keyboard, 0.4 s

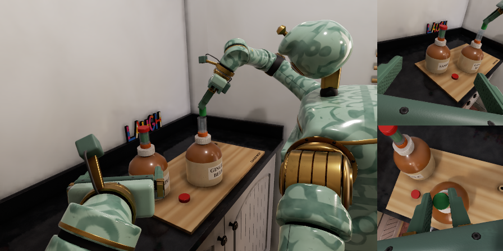R 35 225 870, -57 82 6, 10 -1 100, 25. L -130 226 399, -12 19 97, 99 6 11, 110. Base. Camera 1450, -2 33 95, 100 6 0

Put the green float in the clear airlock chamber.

R> a4 f16 x2
